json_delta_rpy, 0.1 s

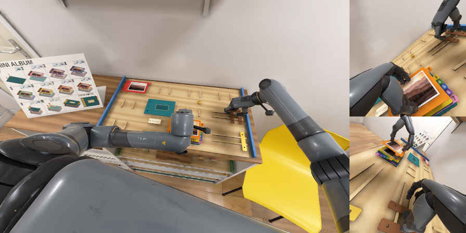R 618 -154 42, 0 0 -100, 0 100 0, 16, tips 17 23 107, 26 69 109, 6 44 75, -13 40 67. L 440 73 88, 0 0 -100, -98 -19 0, 58, tips 16 -9 124, 27 -82 125, 6 -85 125, -15 -78 121. Base. Head 19 56. Camera 117 22 644, 53 18 -83, 32 -95 0

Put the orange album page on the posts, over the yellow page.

{"right": {"position": {"x": 0.0, "y": 0.1, "z": -5.0}, "rotation": {"roll": 0.0, "pitch": 0.0, "yaw": 0.3}}, "left": {"grip": 0.45}}
